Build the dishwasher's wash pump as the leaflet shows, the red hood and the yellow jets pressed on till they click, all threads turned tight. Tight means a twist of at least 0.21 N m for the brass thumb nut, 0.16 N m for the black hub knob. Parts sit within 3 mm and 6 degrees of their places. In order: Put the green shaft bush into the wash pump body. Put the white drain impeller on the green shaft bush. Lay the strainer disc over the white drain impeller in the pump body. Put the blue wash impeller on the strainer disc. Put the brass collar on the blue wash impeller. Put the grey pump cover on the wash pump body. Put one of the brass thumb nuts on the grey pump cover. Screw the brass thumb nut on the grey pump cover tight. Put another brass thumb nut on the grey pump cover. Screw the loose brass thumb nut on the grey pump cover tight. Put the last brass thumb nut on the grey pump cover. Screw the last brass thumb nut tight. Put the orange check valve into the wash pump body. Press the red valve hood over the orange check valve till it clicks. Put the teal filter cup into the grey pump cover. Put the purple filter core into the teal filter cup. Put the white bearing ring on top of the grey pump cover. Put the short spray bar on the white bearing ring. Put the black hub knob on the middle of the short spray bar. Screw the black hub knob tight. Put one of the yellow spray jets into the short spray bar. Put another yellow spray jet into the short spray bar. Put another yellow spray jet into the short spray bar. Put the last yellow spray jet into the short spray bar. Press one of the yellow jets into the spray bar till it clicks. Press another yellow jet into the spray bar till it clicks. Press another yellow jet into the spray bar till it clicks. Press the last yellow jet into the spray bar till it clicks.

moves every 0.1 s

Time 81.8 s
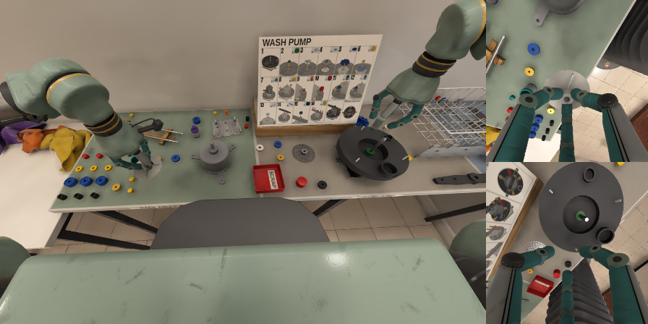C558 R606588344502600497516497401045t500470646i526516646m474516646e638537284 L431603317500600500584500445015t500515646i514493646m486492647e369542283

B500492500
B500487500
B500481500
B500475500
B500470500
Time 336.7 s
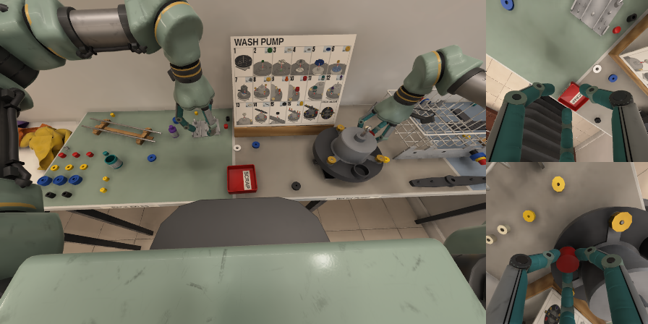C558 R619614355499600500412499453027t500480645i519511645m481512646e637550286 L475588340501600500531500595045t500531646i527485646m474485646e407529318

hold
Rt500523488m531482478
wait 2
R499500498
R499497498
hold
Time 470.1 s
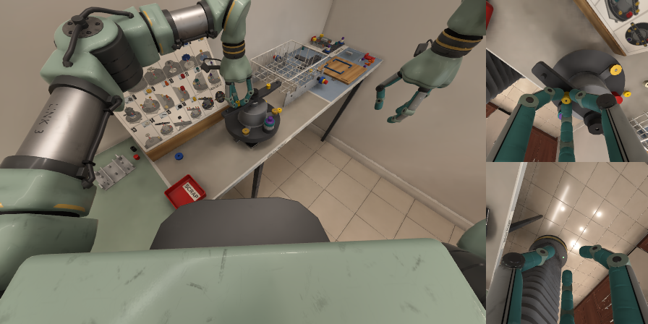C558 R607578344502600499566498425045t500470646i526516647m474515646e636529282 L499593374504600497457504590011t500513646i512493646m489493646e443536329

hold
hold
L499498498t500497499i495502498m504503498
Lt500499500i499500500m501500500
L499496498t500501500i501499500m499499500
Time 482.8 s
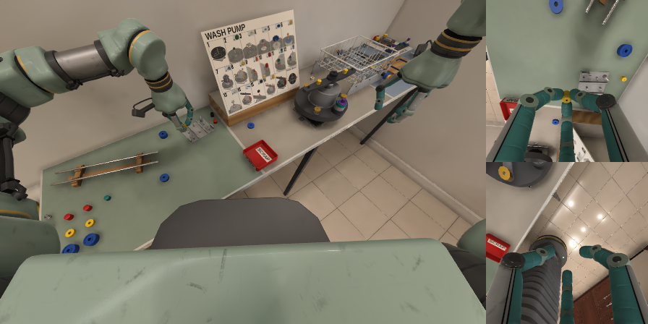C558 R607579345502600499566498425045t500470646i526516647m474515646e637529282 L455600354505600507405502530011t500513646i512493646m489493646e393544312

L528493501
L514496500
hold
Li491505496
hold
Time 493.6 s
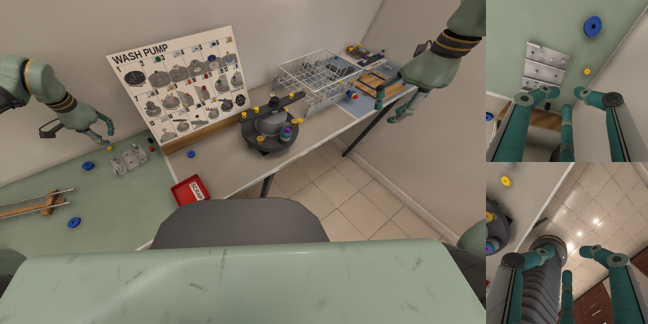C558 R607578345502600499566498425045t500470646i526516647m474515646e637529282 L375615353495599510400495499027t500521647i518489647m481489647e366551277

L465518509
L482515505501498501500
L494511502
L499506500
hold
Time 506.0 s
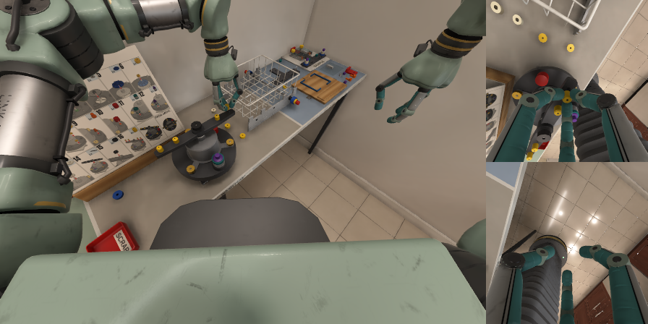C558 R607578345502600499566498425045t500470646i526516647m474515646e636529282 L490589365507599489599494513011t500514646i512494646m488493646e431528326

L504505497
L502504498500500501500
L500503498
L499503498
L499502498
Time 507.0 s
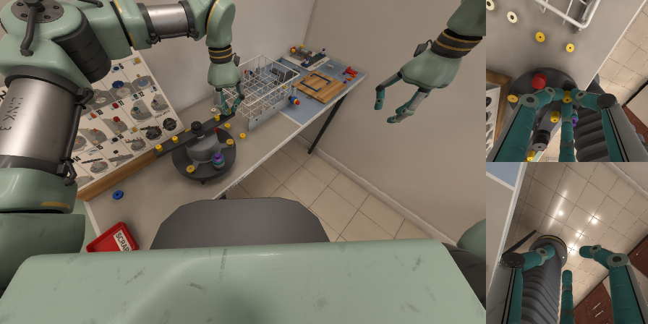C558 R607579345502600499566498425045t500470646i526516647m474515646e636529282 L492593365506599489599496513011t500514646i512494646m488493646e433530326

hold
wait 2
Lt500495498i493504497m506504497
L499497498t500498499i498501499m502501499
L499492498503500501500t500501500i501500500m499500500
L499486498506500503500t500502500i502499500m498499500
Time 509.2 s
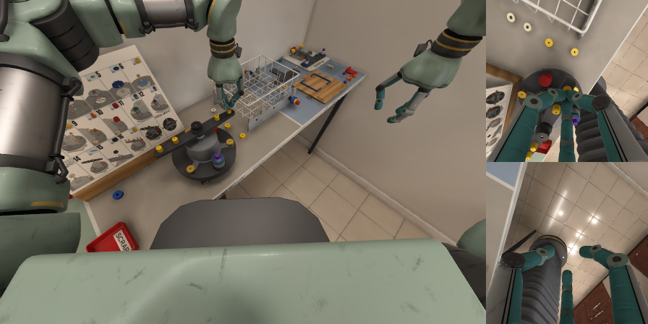C558 R607579345502600499566498425045t500470646i526516647m474515646e636529282 L491588364500600500599500513002t500508647i508495647m492495647e432525325

L499500499m505503500
L499504499t500496498i495503497m505503497
L499509499t500494497i493504496m507504496
L499513499
L499514499
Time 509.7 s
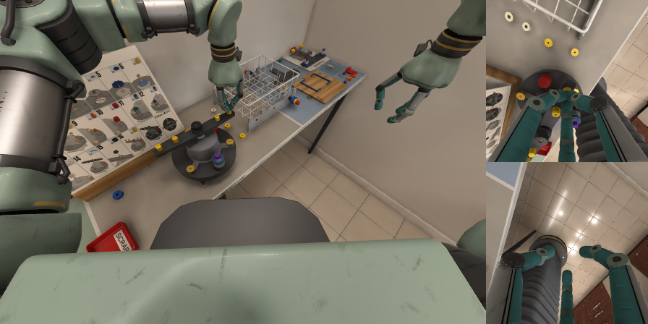C558 R607578345502600499566498425045t500470646i526516647m474515646e636529282 L492591365500600500599500513000t500507647i507496647m493496647e432526325

L499514499
L499514499
Lt500492496i490507494m510506494
L498511500i490507494
L498503500
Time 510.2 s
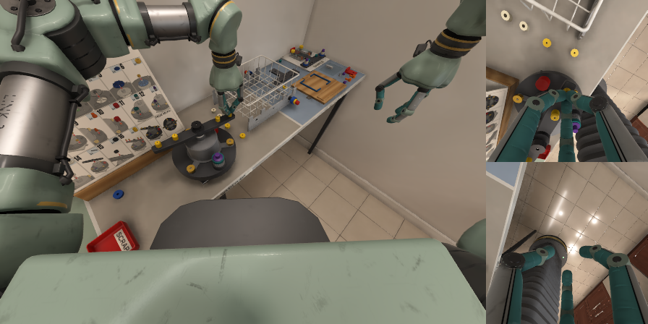C558 R607578345502600499566498425045t500470646i526516647m474515646e636529283 L492593365501600501599499513000t500506647i507495648m493495648e432528327

L498498500t500491496i489508494m511507494
L498493499i488508493m512508493
L497490499t500489495i487509492m514509492
L497491499t500489494i486510491m515509491
L497494500i487509492m513508492
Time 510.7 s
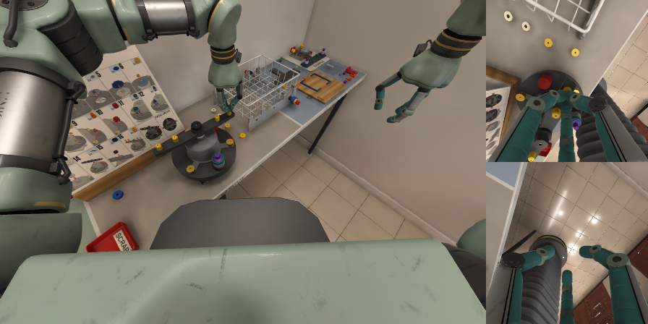C558 R607579345502600499566498425045t500470646i526516647m474515646e636529282 L491591365500600500599500513000t500505647i506496648m494496647e432526325

L497497500t500493496i490507494m509506494
L497498501t500492495i489507493m511507493
L497494500t500491495i488508492
L498491499t500490495i487508492m513508492
L499491499t500489494i486509491m514509491
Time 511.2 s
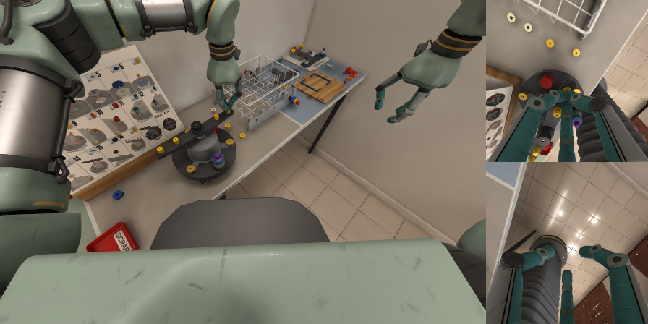C558 R607578345502600499566498425045t500470646i526516647m474515646e636529282 L490589365500600500599500513000t500506647i506496647m494496647e432525325

Lt500488494i485509490m515509490
Li484510490
Lt500490495i488508492m512507492
Lt500496498i495503497m505503497
L499498498
L498491497
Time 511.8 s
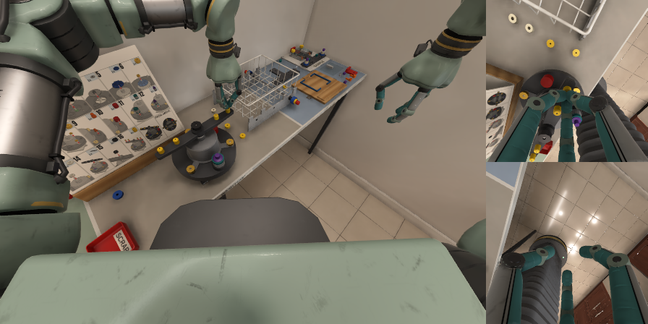C558 R607579345502600499566498425045t500470646i526516647m474515646e636529282 L491588365500600500599500513000t500506647i506495648m493496648e432525325

L494485494
L484486484t500496498
L476494475500501500500
L475504475m505503497
L481511482
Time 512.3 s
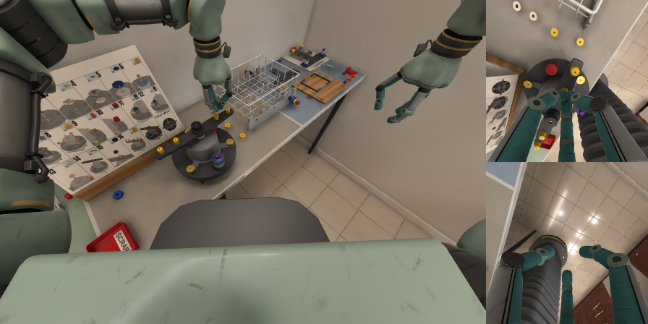C558 R607578345502600499566498425045t500470646i526516647m474515646e636529282 L483585358500600501599500512000t500506647i506495648m493495648e423522322

L490511490
hold
R500499499
Li495503497
hold
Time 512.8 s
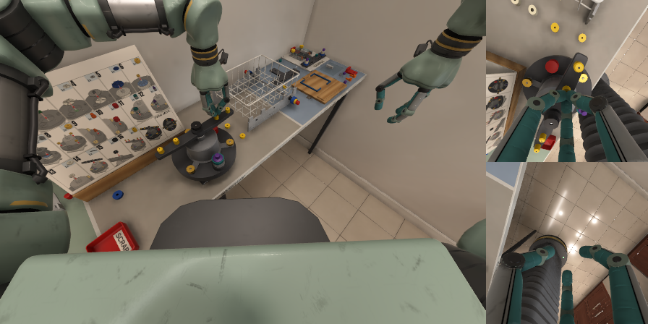C558 R607579345502600499566498425045t500470646i526516647m474515646e636529282 L482588357500600500599500512000t500506647i506495648m493495647e420524321

Lt500497498
hold
hold
L499498499t500496498
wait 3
L498500499
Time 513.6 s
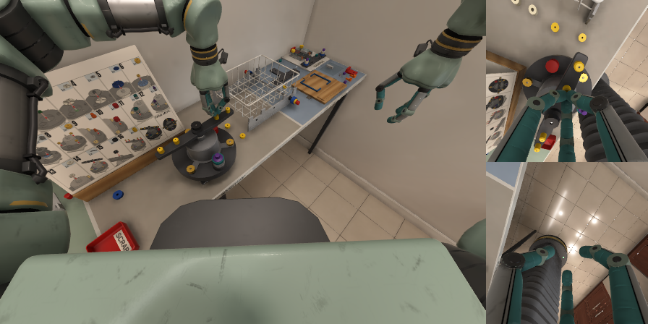C558 R607578345502600499566498425045t500470646i526516647m474515646e636529282 L482588357500600500599500512000t500507647i506496648m493496647e420523321

L498501500
L498504500
L499507500
L499510499
L499512499i495502497
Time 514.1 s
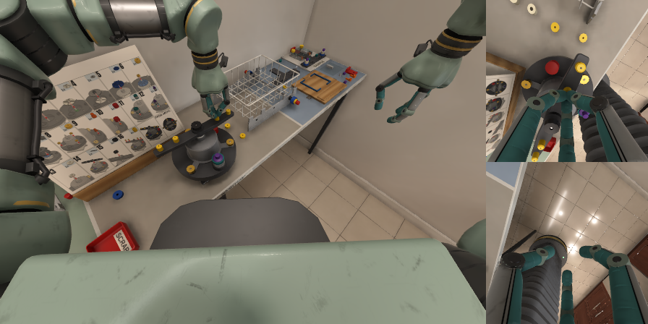C558 R607578345502600499566498425045t500470646i526516647m474515646e636529282 L482591357500600500599500512000t500507647i507495648m493496647e420525322

L499512499
L499513499t500494497i492505495m509505495
L498513499
Lt500494497i491506495
L497506500t500493497
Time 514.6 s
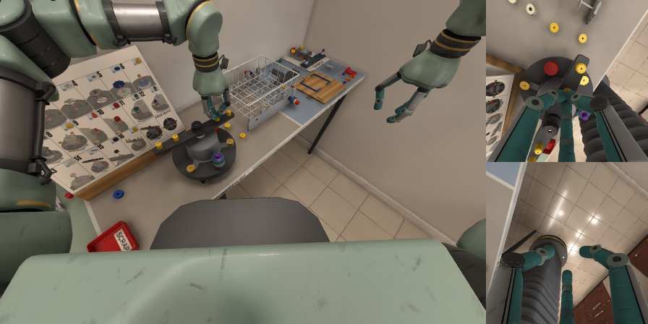C558 R607578345502600499566498425045t500470646i526516647m474515646e636529283 L482591358501600501599499512000t500506647i507495647m493495647e420526323

L497502500
L497499500
L497495499i490507495m510507495
L497490498
L498487497
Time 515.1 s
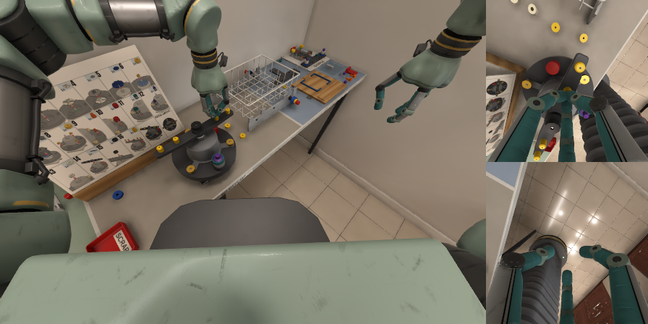C558 R607578345502600499566498425045t500470646i526516647m474515646e636529282 L481589357500600500599500512000t500506647i506496647m493496648e420525321

L498483496t500492496m509506494
L494482493
L483486483i490507494m510506494
L470493472t500491496i488508493m512507493
L458498462t500490495i487508492m513508492
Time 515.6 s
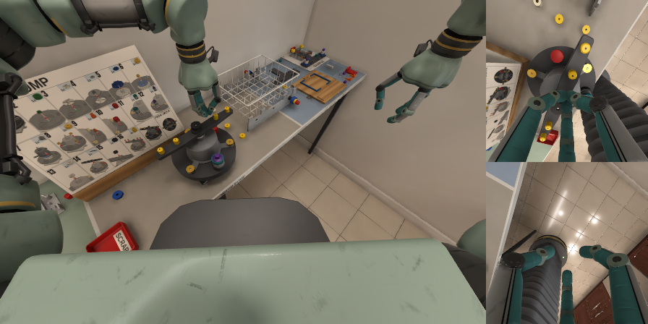C558 R607579345502600499566498425045t500470646i526516647m474515646e636529282 L476584352500600500599500512000t500506647i506496647m494496647e413521318

L453499457t500489494i486509491m514508491
L452499455t500495497i494504496m506504496
L456501458t500496498i495504497m505503497
L467506468
L479511479i495504497
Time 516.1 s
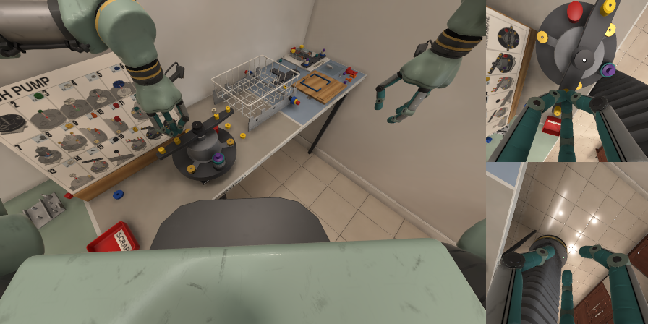C558 R607578345502600499566498425045t500470646i526516647m474515646e637529282 L456586333500600501599499512000t500506647i506496648m493496648e392522305

L490510490i495503497
hold
hold
hold
hold
hold
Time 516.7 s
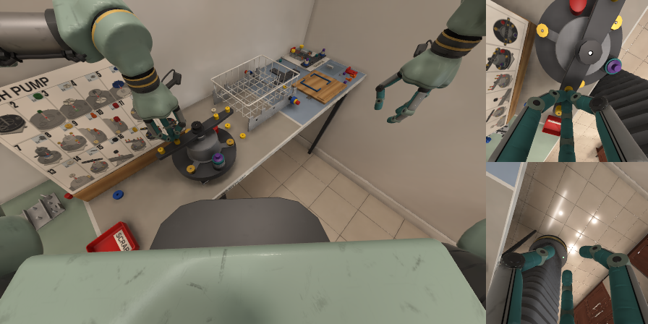C558 R607578345502600499566498425045t500470646i526516647m474515646e637529282 L454588332500600500599500512000t500506647i506495648m493496648e389524303

Lt500496498
L500499499
hold
hold
Lm506503497
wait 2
L499503498
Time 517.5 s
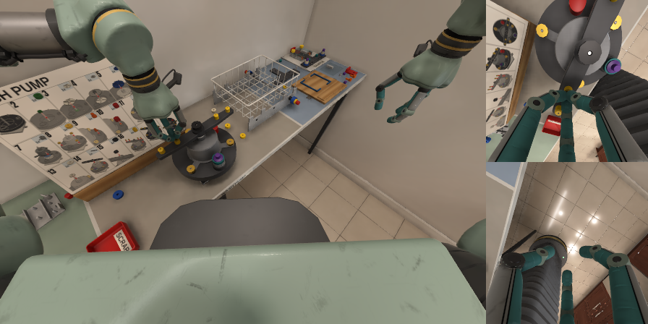C558 R607578345502600499566498425045t500470646i526516647m474515646e637529282 L454588332500600500599500512000t500506647i506495648m493496648e390524303

L499508498
L499511498i495503497
L499512498
L499512498t500494497i492505495m509505495
L499514498
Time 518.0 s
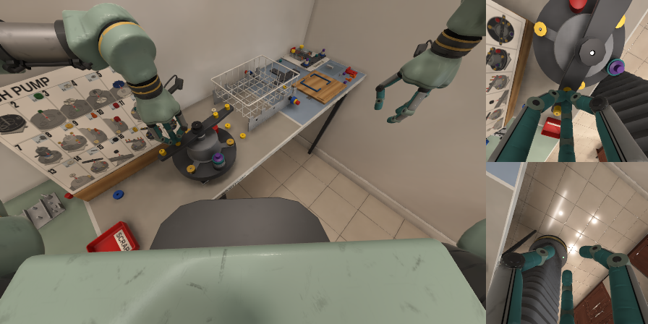C558 R607578345502600499566498425045t500470646i526516647m474515646e637529283 L454591332500600501599500512000t500506647i506495647m493495648e389526304

L499513499t500494497i491506495
L498511499
L499503500t500494497
L499495500m509506495
L499490500
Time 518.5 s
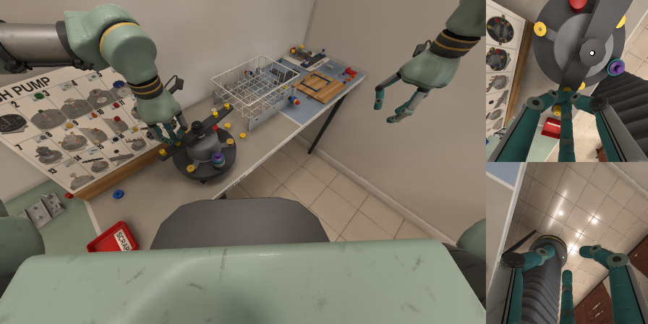C558 R607579345502600499566498425045t500470646i526516647m474515646e636529283 L454591332500600500599500512000t500506647i506495647m493495648e389526305

L499488499t500493497i491507495
L496489494m509506495
L491491488i491507495m509506495
L483494481t500492496i490507494m511507494
L478497478t500491495i488508493m512507493
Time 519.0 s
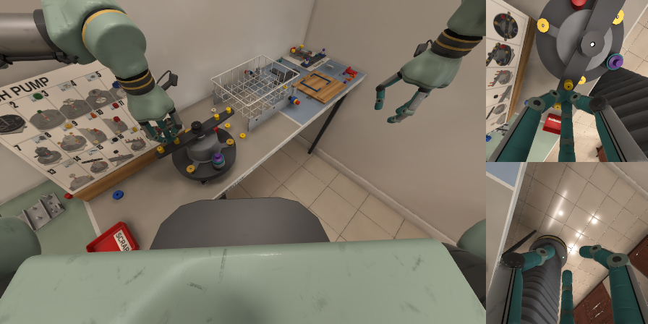C558 R607578345502600499566498425045t500470646i526516647m474515646e636529282 L451587329500600500599500512000t500506647i506496648m493496648e386524301

L479500480t500490495i487508492m513508492
L485502485t500489494i486509491m514508491
L492502491t500495497i494505496m506504496
Lt500496498i495504497m506503497
hold
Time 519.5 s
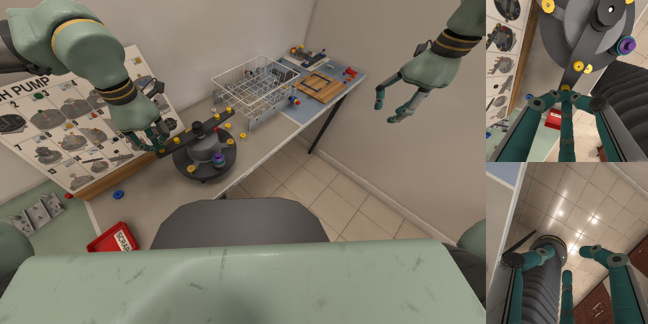C558 R607578345502600499566498425045t500470646i526516647m474515646e637529282 L445588323500600500599500512000t500506647i506496648m493496648e381525295

Lm506503497
Li495503496
L499499499
L498499501
L497500502
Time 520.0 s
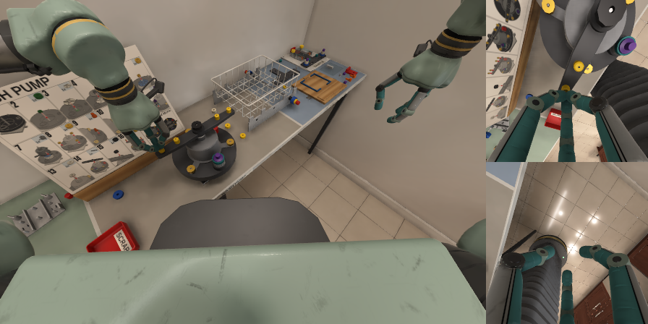C558 R607578345502600499566498425045t500470646i526516647m474515646e637529282 L445588323500600500599500512000t500506647i506495647m493495648e381525295

L497505502i494504497
L498509500t500496497
L499512499
L499513498t500496498
L499513498t500496498
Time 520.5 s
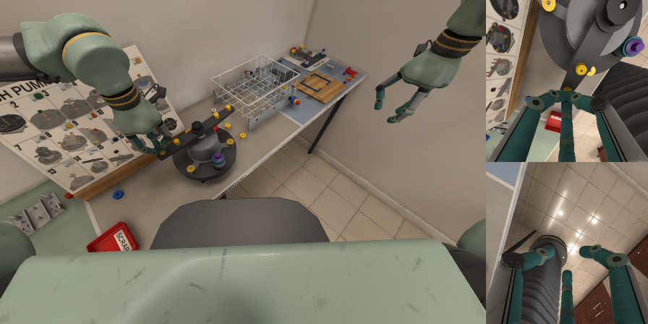C558 R607578345502600499566498425045t500470646i526516647m474515646e637529282 L445592324500600500599500512000t500506646i506495647m493495648e380528295

L499514498
L499514499t500494497i492505496m508505495
L499511499i491506495m509505494
L499508499t500493497m509506495
L500501500
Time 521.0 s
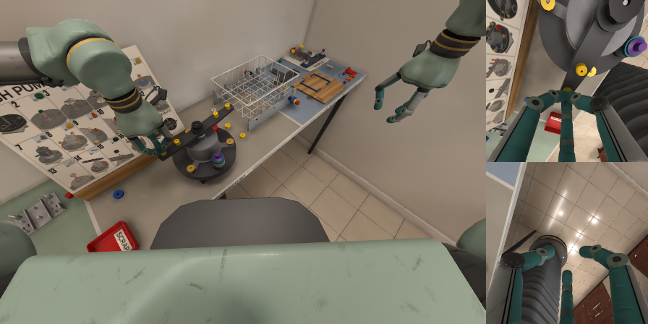C558 R607579345502600499566498425045t500470646i526516647m474515646e636529283 L444593324500600501599500512000t500506646i506495647m493495647e380528296

L500494499m510506495
L500490499
L500487499i491507495
L500486499
L500490498t500493497
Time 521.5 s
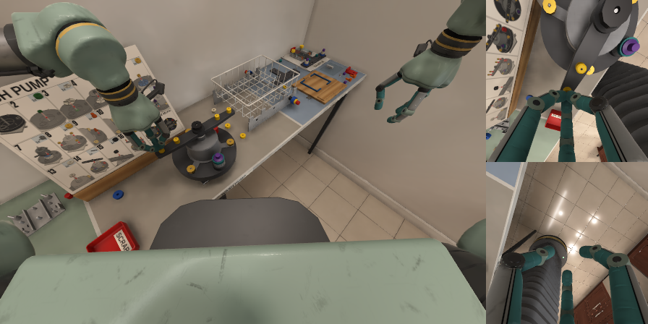C558 R607578345502600499566498425045t500470646i526516647m474515646e637529282 L445589324500600500599500512000t500506647i506495647m493496647e380526295

Lt500492496i490507494m510507494
Lt500491496i489508493m511507493
Lt500490495i488508492m513508492
Li487509492
L500497499t500490494m513508491
L500489499t500501498i497502496m503502496
L498479499t500523501i517491500m483490500
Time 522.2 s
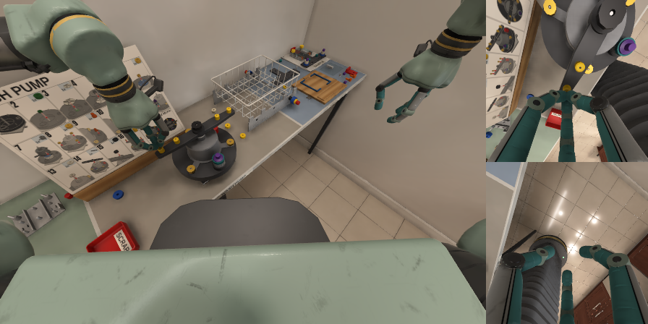C558 R607578345502600499566498425045t500470646i526516647m474515646e637529282 L445586324500600500599500512000t500508646i506496646m493496646e381525295

L492470500t500532500i531483500m470483500
L482467502t500533500i530483501m471483501
L463473506t500519499
L446483509
L433492511t500501500
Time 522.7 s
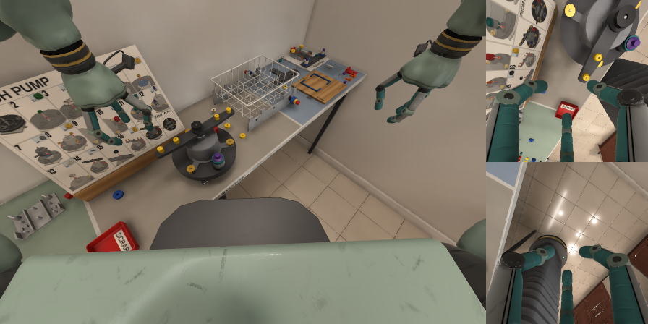C558 R607578345502600499566498425045t500470646i526516647m474515646e636529282 L430575327500600500599500512070t500543647i537478647m463478647e375521285

L430495511i501500500
L435497510
L444497509
L458497507
L472497505
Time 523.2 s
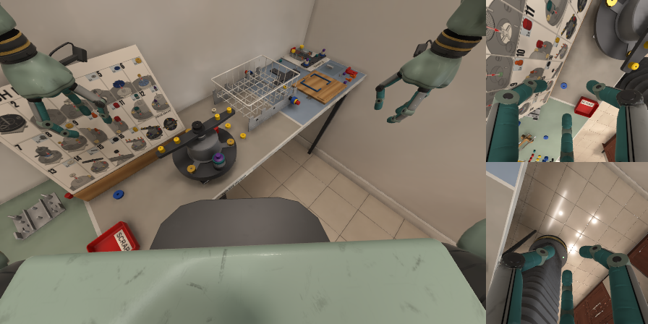C558 R607578345502600499566498425045t500470646i526516647m474515646e637529282 L405574332501600500599499512071t500543647i538478647m462478647e368525273

L485498502
hold
L499499499500500500500
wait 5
L501499499
hold
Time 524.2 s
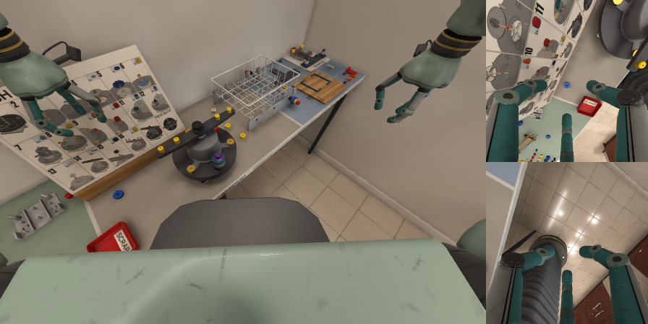C558 R607578345502600499566498425045t500470646i526516647m474515646e637529282 L402574332500600500599500512071t500543647i538478647m462478647e367525272

hold
hold
hold
hold
hold
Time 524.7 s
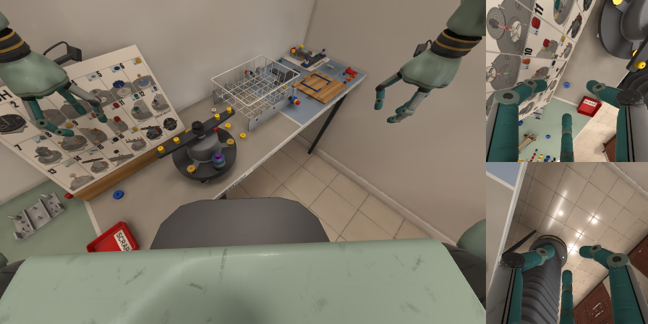C558 R607578345502600499566498425045t500470646i526516647m474515646e637529282 L402574332500600500599500512071t500543647i538478647m462478647e367525272

hold
hold
hold
hold
hold
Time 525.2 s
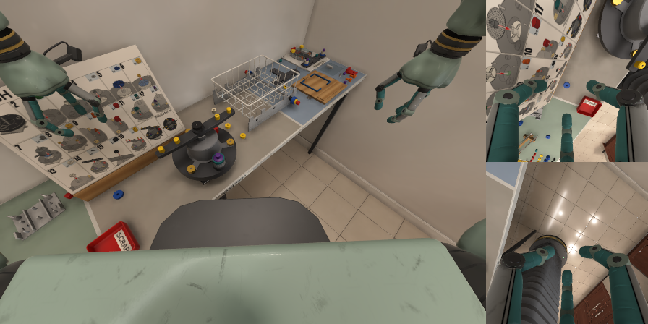C558 R607578345502600499566498425045t500470646i526516647m474515646e637529282 L402574332500600500599500512071t500543647i538478647m462478647e367525272

done
